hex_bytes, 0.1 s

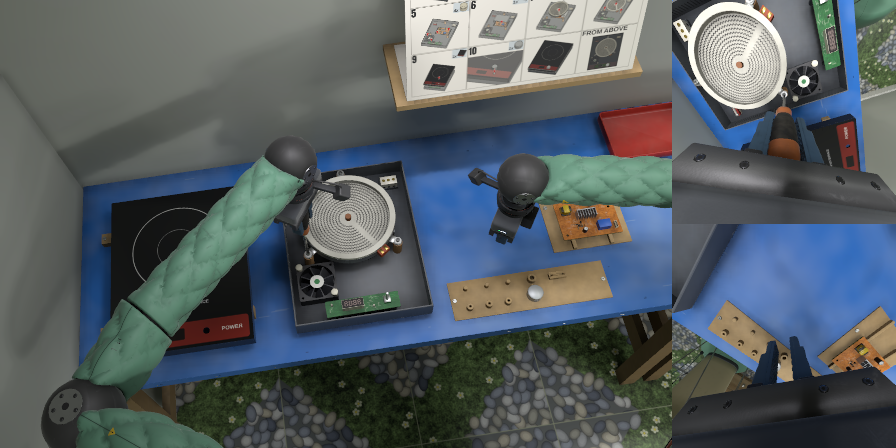R 275 1298 647, 0 100 0, 44 0 90, 17. L -121 1214 640, 1 100 0, -41 0 -91, 29. Base. Camera 1415, -4 89 46, 100 5 0

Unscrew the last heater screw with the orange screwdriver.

800800800800800800D758008008007FA7FF55FFFF800800800
